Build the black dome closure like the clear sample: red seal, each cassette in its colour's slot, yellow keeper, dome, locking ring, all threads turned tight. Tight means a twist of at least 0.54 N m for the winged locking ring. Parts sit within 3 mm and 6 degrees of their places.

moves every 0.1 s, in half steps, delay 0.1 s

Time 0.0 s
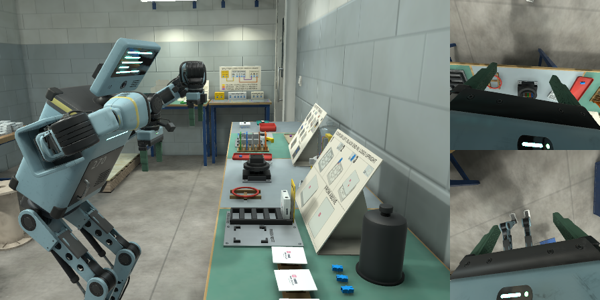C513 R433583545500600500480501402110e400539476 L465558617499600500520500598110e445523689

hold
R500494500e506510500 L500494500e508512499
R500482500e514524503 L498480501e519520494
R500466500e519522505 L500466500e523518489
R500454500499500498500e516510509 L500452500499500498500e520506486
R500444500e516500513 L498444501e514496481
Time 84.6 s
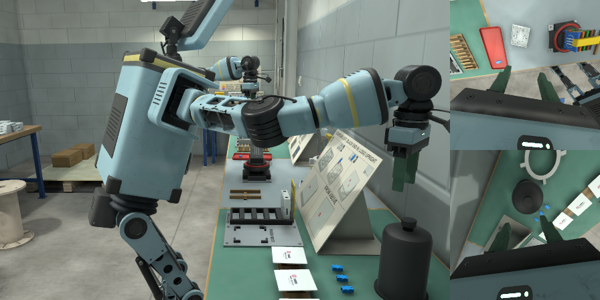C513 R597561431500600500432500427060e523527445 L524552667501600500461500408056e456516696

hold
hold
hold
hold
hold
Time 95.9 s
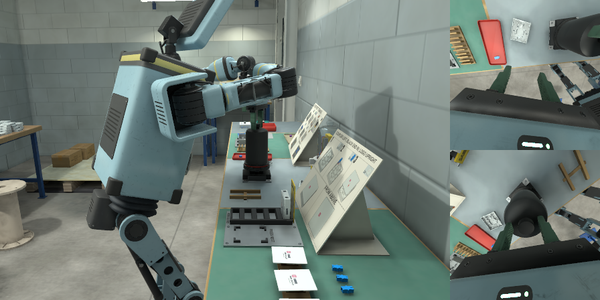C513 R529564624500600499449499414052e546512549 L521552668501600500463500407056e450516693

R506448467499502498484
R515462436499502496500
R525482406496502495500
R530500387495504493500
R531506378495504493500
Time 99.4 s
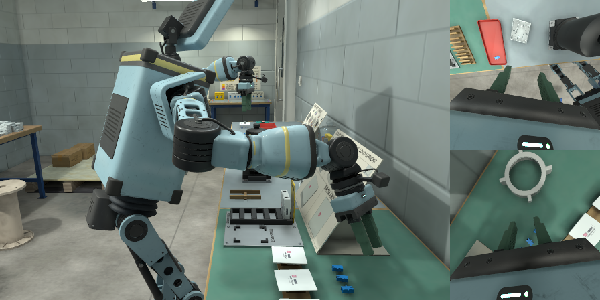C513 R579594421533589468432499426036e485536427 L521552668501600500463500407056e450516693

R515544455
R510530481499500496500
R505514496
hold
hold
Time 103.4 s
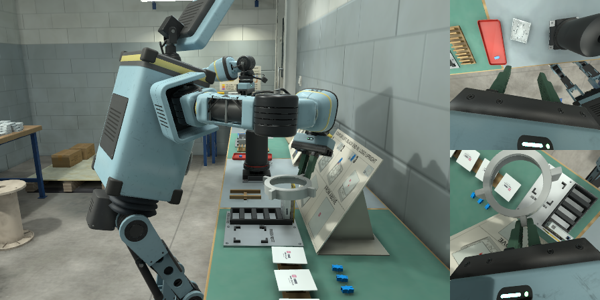C513 R553577495468589468430501571011e528524446 L521552668501600500463500407056e450517693

R478462634501562497500e555468562
R478464634499562498500e548468561
R478464634499564498500
R478462635501562497500
R478466634502562499500
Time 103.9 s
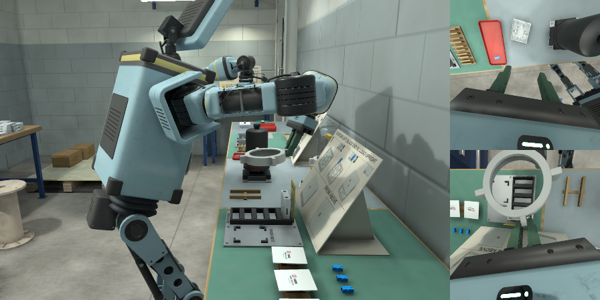C513 R547567530458590489481503598011e541515462 L521551668501600500463500407056e450516693

R480464635501562497500e530468564
R482464634501562497500e525460570
R482464634501562497500
R483462636501562497500
R484464633502562499500
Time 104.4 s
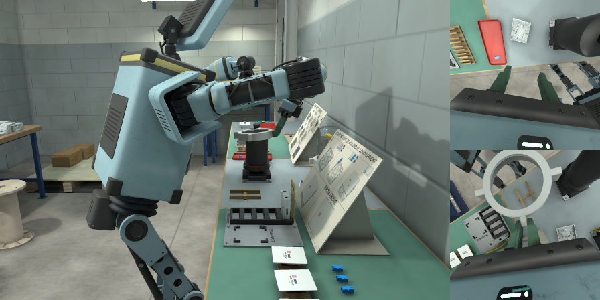C513 R542559562461591511531502595011e549506480 L521552668501600500463500407056e450516693

R483464631502562499500
R487466625503562497500e499450580
R491476602501556497500e492452568
R497490579502548499500
R500508565500534500500
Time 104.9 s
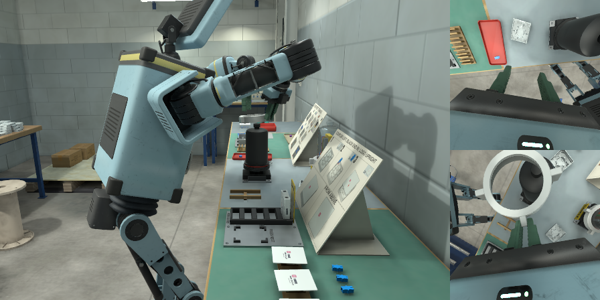C513 R538550596476592530579501561011e550494500 L521552668501600500463500407056e450516693

R503512557502520499500
R502534542502512499500
R500552528
R501550513500502500500
R501536502
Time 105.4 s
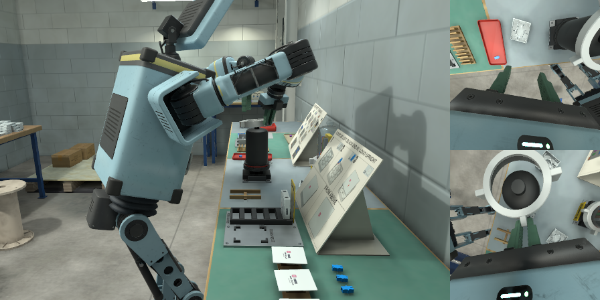C513 R538559607481592534587500549011e551494512 L521552668501600500463500407056e450516693

R499518498
hold
R500500500
hold
R501502502
R499510503503500501500
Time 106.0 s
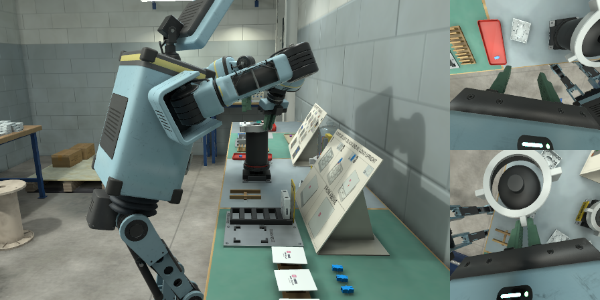C513 R539562607481592534587500549011e551496513 L521552668501600500463500407056e450516693

R497518503505500502500
R499522503
R501520502
R500518500
R500514500
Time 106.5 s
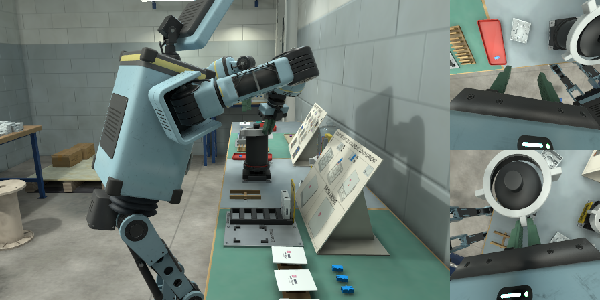C513 R538567608480591535587500549011e552499513 L521552668501600500463500407056e450516693

R501508497
R504504494
R503506492503500501500
R502508495505500502500
R501510497506500504500
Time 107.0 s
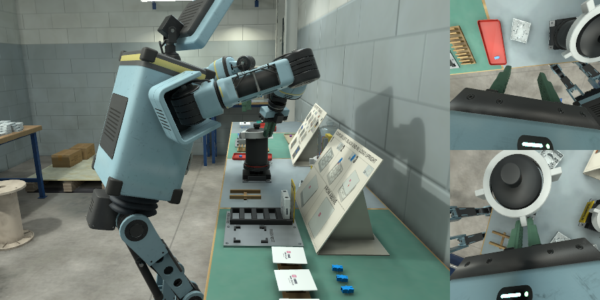C513 R539570607480591537587500549011e553500512 L521552668501600500463500407056e450516693

R500512500508500503500
R499514503508502503500
R498514501506500504500
R500508500503500503500
hold
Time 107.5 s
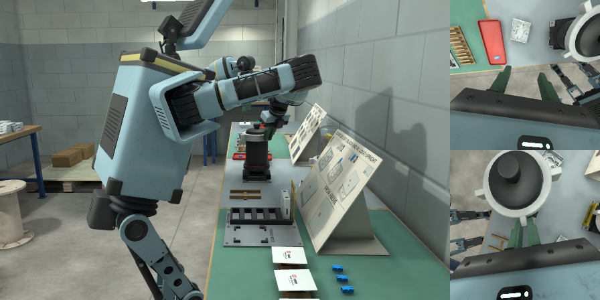C513 R539573607477588542587500548011e554504509 L521552668501600500463500407056e450516693

hold
hold
R499510503503500501500
R497522503505500502500
R497534503506500504500
R498542501505500502500
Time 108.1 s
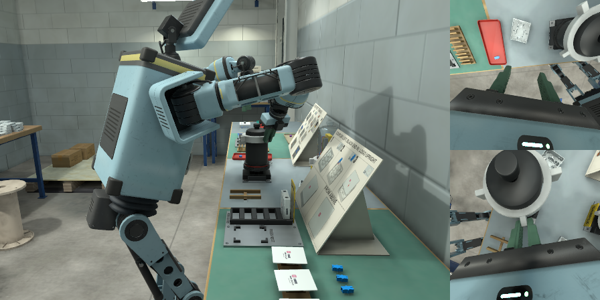C513 R539576607476587543588500548011e555506509 L521552668501600500463500407056e450516693

R500556500
R500566500503500501500e505528513
R500570500e505532517
R498568501
R500552500
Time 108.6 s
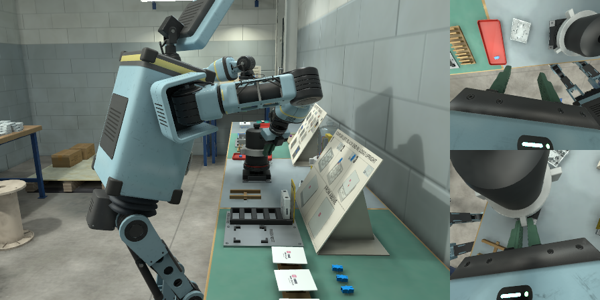C513 R539591607475585545588500548011e556514511 L521552668501600500463500407056e450517693

R500540500
R500528500
R499524498
R500520500500500500500
R498516501
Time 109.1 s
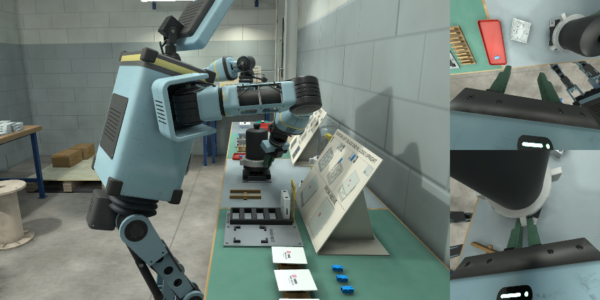C513 R538602607475585546588500548011e557520513 L521552668501600500463500407056e450516693

R500516500
hold
hold
hold
R500508500
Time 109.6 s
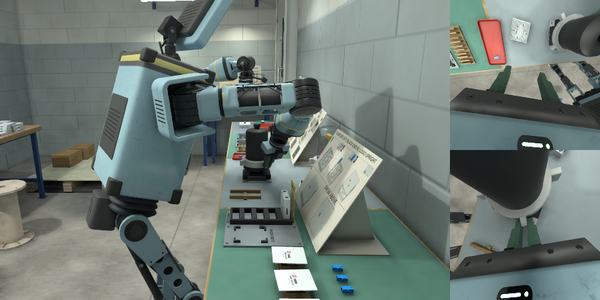C513 R539602607474584547588500548011e557521513 L521552667501600500463500407056e450517693

R499502498
R499500498
R500500496
R500502496
R499506498
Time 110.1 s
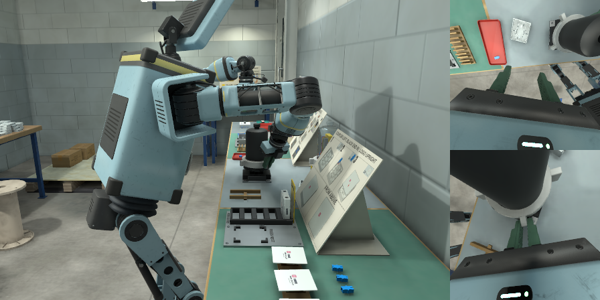C513 R539603607475586545588500548011e557520513 L521552668501600500463500407056e450517693

R501508502
R501510502
hold
hold
R500508500
hold
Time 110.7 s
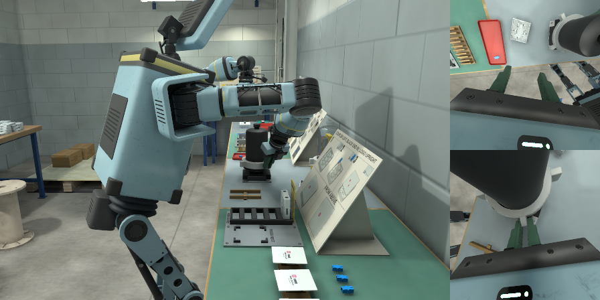C513 R539603607475585546587500548011e557521513 L521552667501600500463500407056e450516693

R500508500497500499519 L500502500500502500480
L498504494503508501500e500496500
R501500502 L495510487505516502500e499488498
R500494500 L489518472508530503500e501486497
R500492500 L485526461510546504500e505492496
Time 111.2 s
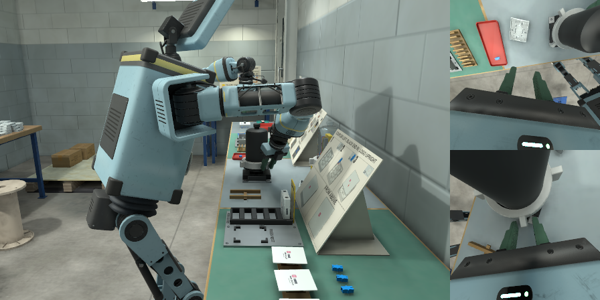C513 R539604607475586545587500549030e557521514 L520553666500600502458502409036e450516693

R499490498 L479538452513556506500
R502474499 L479536448515562505500
R502454493 L479542446516566509500
R502436482500498500526 L480540445516566509500
R508436454497496497500 L480538443516566507500
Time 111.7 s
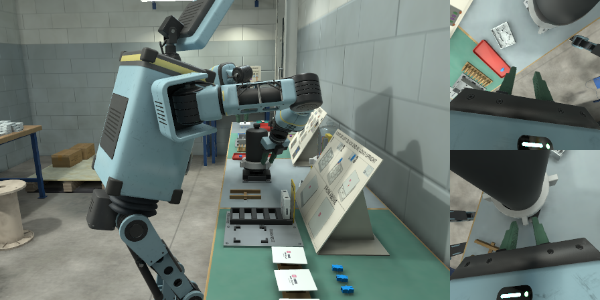C513 R539596606475586545587500549030e556518512 L515563652499599517414508449036e454516691

R511446425492492497500 L480538445516564507500
R514450400491490495500 L480540445516564507500
R517452386491488493500 L482540443516564507500e531504479
R517452379489488494500 L483538442515564505500e532502477
R517452379489488494500 L486536443516566502500
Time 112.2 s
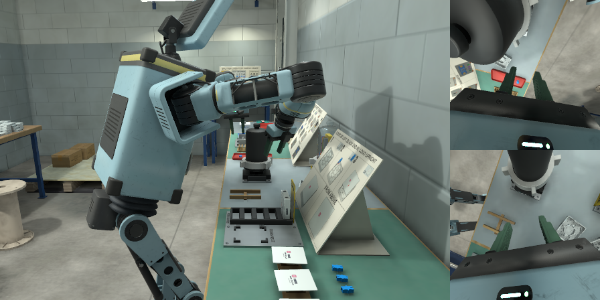C513 R542581582477590537583498555056e553509491 L509574637508595529401506509036e461519687

R518454377489488494500 L487538441515566500500
R519454379489488494500 L491536439514564499500
R518452377489486494500e444506408 L495538438514566497500
R517452381487488494500 L497536439512564493500
R517456390489488494500 L499530442512560491500
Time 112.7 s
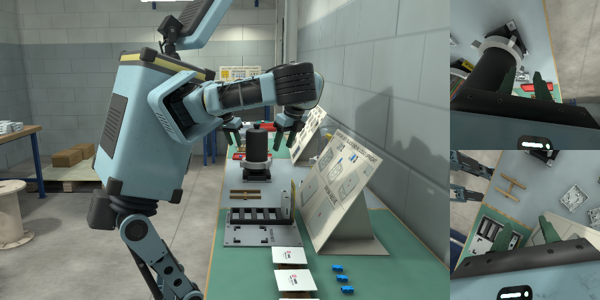C513 R547568549479594527577499564056e541509462 L507584621529590531425501566036e470521679

R514464406490490496500 L498530447510552492500
R512474433492494497500 L501524465507534495500
R509484458495496498500 L502522482503518497500
R505494479e494514491 L502514495
R502498493497498499500 L499506498
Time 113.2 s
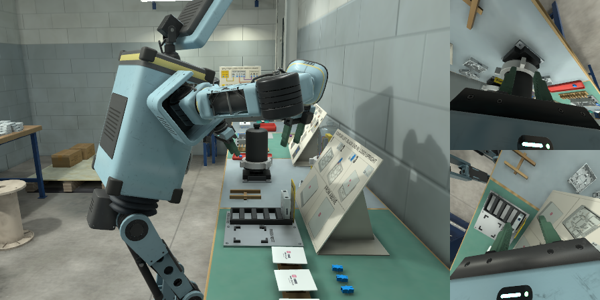C513 R550560530482596520572500569056e530514449 L507591611544586524452500588036e476524673

hold
hold
L504510500
L509520501
L514532503
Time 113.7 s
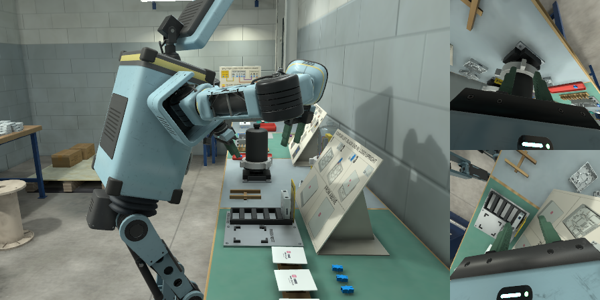C513 R550560530482597519572500570056e530515449 L507593611544586524451500587036e476525673

L518540508
L519538510
L516532509
L513526506
L509518505500500500464
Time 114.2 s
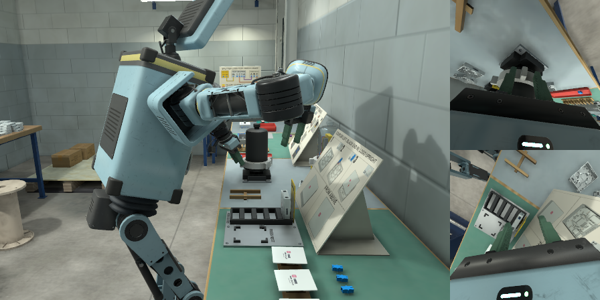C513 R550560530482597519572500569056e530515449 L512602613544587524451500587036e476530672

L505510502
L503506501
hold
hold
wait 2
L497502503498506501500
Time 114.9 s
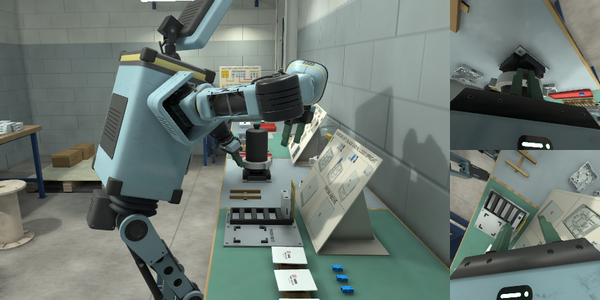C513 R550560530482597519572500569056e530515449 L513604613544586524451500587011e476532672

L497500508500514500500
L493500516500524500500
L490500523500536500500
L490502530500546500500
L492502533501552502500
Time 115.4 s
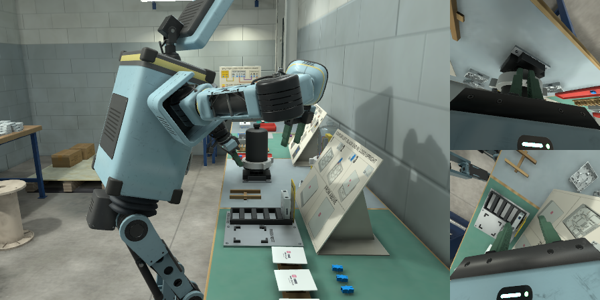C513 R550560530482597519572500569056e530515449 L512604616548587516468500595011e471529679

L493502537501556502500
L498502538500556500500
L502502538502554499500e434476539
L506502536503554501500e440486532
L509502533503548501500e451496524
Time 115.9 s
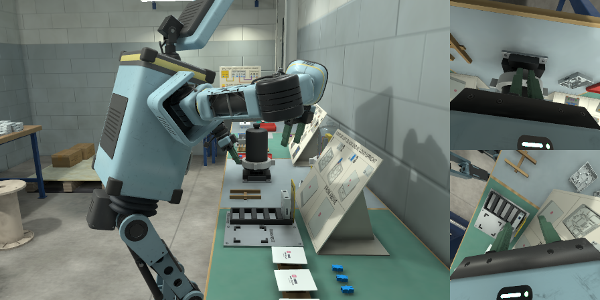C513 R550560530482597519572500569056e530515449 L511604625550587492515501599011e452521692

L508502527502540499500e464500517
L507502519502528499500e481496507
L504502511500516500500e497492499
L502502506501508502500e502492499
hold
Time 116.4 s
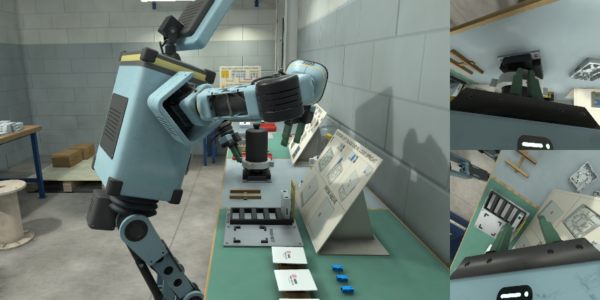C513 R550560530482597519572500569056e530515449 L513604632543586474550501586011e444519696

hold
hold
L500502500502500499519
hold
L498500501
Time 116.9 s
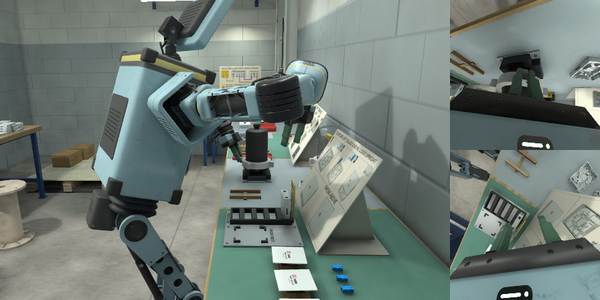C513 R550560530482597519572500569056e530515449 L513604632543587474552500586019e444519696

hold
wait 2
L499498503
L490492508
L479486513
L474480515
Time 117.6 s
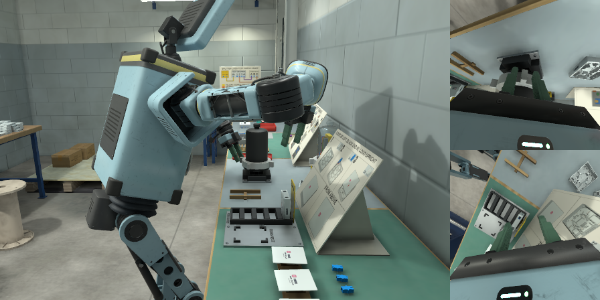C513 R550560530482597519572500569056e530515449 L513604633543587474552500586030e443518697

L475482512498498501470
L481498501498488501500
L488514485500476500500
L489514466500458500500
L486504454500444500500
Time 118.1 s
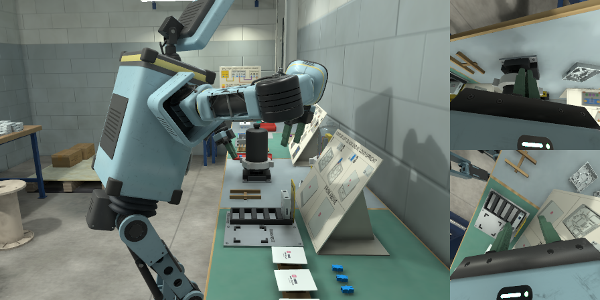C513 R550560530482597519572500569056e530515449 L506602634545587478544500590000e437520699

R500500500 L490500442500434500500
L498500430499428498500
L510500421499424498500
L524500419499420498500
L538502423502418499500e624556367
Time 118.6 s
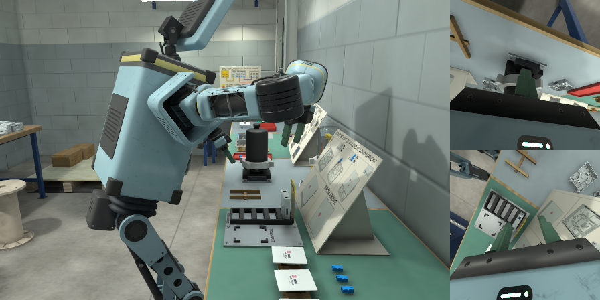C513 R550560530482597519572500569056e530515449 L505602617550586508484500599000e461537686

L551504428502414499500e612516359
L559504442500422500500e589474372
L560502457500440500500e563458400
L552504479500458500500e537468436
L540508503499474498500e515488473
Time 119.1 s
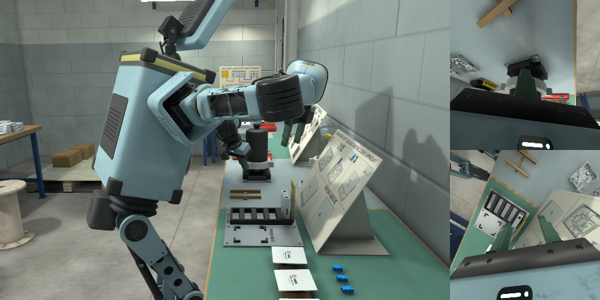C513 R550560530482597519572500570056e530515449 L518603600532586539424499565000e488539653

L523512519499488498500
L505514524500502500500
L490512523500514500500
L473504519500526500500
L461500520500538500500
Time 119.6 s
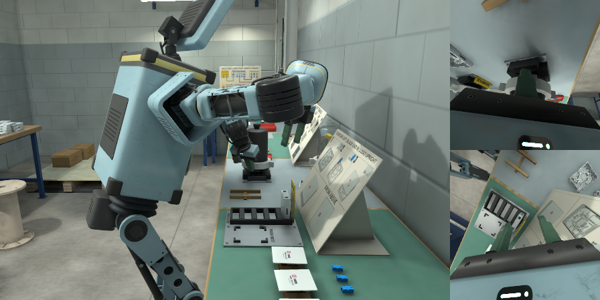C513 R550560530482597519572500569056e530515449 L523606603529586542419499558000e488537652

L452500530500548500500
L450500543500554500500
L454500557500558500500e431474598
L465500568500560500500e411472606
L479500573501560502500
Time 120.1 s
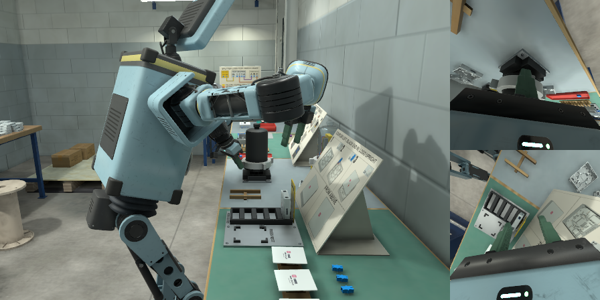C513 R550560530482597519572500569056e530515449 L512606613546586524453500588000e477531672

L495500575501560502500
L511500575501560502500e392462575
L524500572503558501500e401480559
L537500565502554499500e423490539
L542500552500548500500e454490520
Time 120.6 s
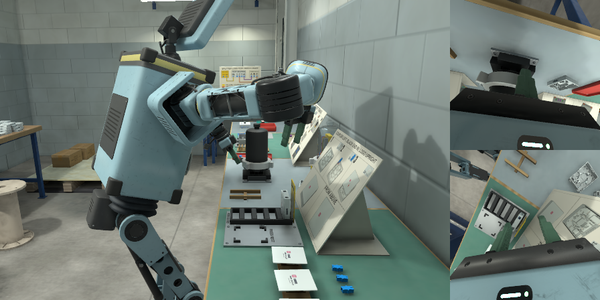C513 R550560530482597519572500569056e530515449 L511606632551586496508500600000e450522694

L543500539500540500500e481488507
L540498525502530499500e500486500
L529498514502520499500e507490497
L517498506502510499500e509492496
L508498503
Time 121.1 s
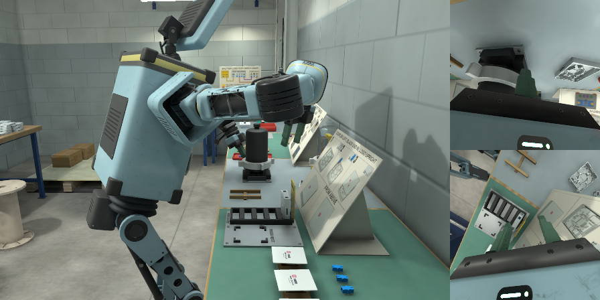C513 R550560530482597519572500569056e530515449 L521606641546586478541501591000e445519696

hold
L501498502500500500500
hold
hold
L496500500500496500500
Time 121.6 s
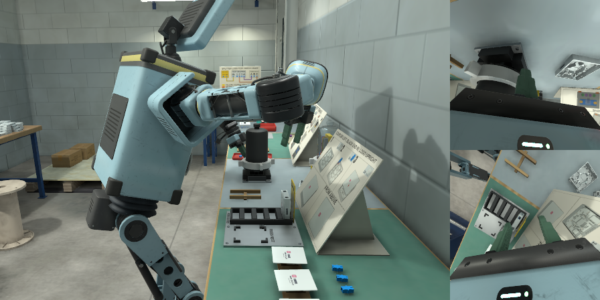C513 R550560530482597519572500569056e530515449 L522606641546586478542500591000e445519696

L486498497500490500500
L472496494500478500500
L457494489500468500500
L444490473500458500500
L437488456500448500500
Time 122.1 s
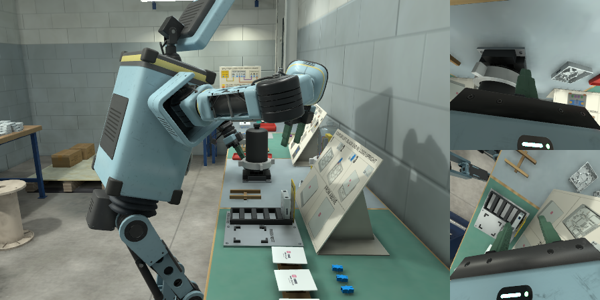C513 R550560530482597519572500569056e530515449 L516605640549586485529500596000e441522698

L447490433500438500500
L465496411499432498500
L492500398499432498500e647562403
L515500397500432500500
L538500405501430502500e632544362
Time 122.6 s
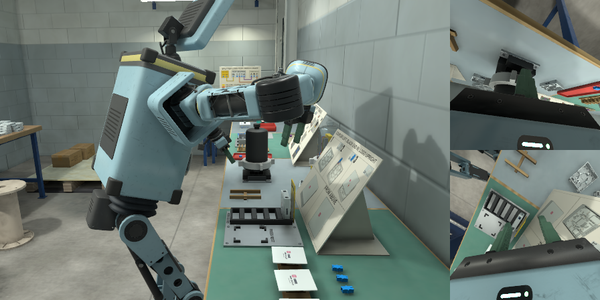C513 R550560530482597519572500569056e530515449 L505603620549586513473501596000e461537686

L554502414501428502500e614506358
L575500429500428500500e594468364
L587498448499430498500e569452380
L590500471500432500500e546468400
L588498489500436500500
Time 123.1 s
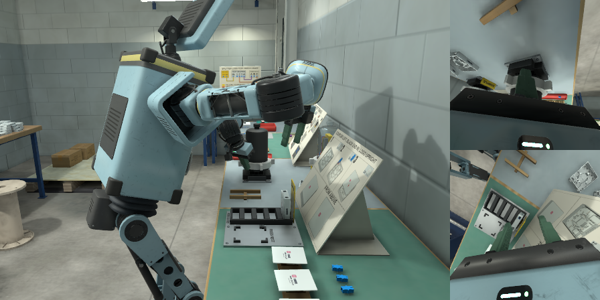C513 R550561530482597518572500570056e530515449 L521603599530586542419499559000e489537650

L572500504497444499500
L555502515499454498500
L534508525500468500500
L512512530500482500500
L496514527499498498500
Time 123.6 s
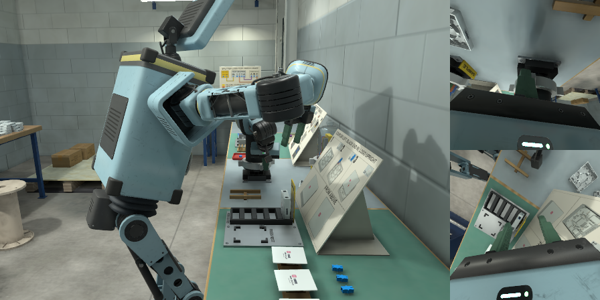C513 R550560530482597519572500569056e530515449 L538603600507586551401499514000e493538635

L484512519499510498500
L474508506500522500500
L466502496500534500500
L457502494500546500500
L447500495500554500500
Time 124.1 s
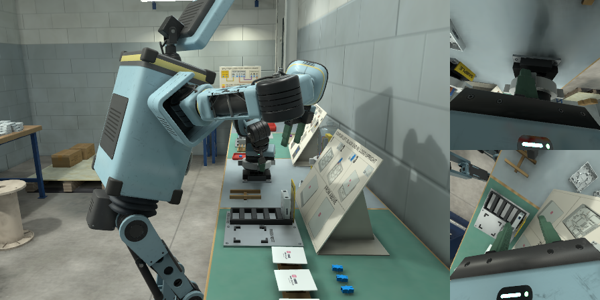C513 R550560530482597519572500569056e530515449 L534606603514586549404500527000e492538642

L436500506500560500500
L430500519500564500500
L432500535500564500500
L439500548501564502500e447478594
L451500560501562502500e431478603
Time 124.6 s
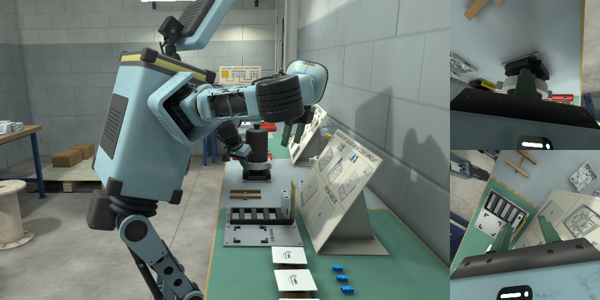C513 R550560530482597519572500569056e530515449 L517606607539586534433501574000e485531660

L463500569500560500500
L480500575500560500500
L493500576501560502500
L512500575503560501500e391472578
L526500571503558501500e394494564
